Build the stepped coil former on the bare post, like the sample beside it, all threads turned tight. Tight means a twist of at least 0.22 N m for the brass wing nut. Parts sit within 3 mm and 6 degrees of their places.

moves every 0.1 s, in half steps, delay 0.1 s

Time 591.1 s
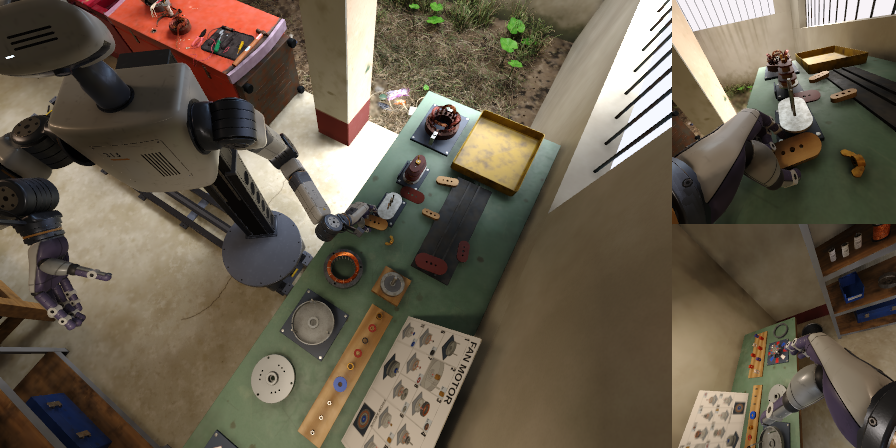C568 R374647272577543454439533428096t515488623i521606624m504606625r487607622l472604602e277636292 L523765362551586497462520410036t515488625i516419625m506456574r490459566l479461560e443719409

hold
Lt500496500
Lt500496500i500505500
Lt500500499i500501500
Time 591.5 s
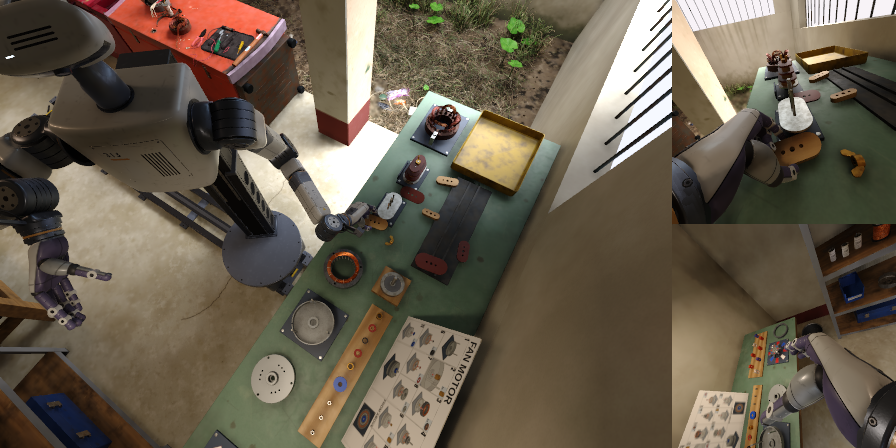C568 R374647272577543454439533428096t515488623i521606624m504606625r487607622l472604602e277636292 L523765362551586497462520410027t515482625i516423625m506456574r490459566l479461560e443719409

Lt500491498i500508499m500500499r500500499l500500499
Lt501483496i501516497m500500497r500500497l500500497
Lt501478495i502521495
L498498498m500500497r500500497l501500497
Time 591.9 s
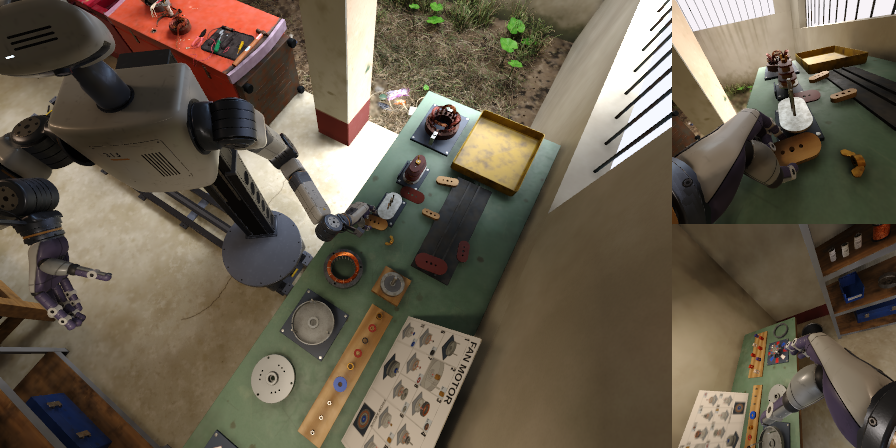C568 R374647272577543454439533428096t515488623i521606624m504606625r487607622l472604602e277636292 L523765362551586497462520410023t515479624i515425625m506456572r490459564l479461558e443719409

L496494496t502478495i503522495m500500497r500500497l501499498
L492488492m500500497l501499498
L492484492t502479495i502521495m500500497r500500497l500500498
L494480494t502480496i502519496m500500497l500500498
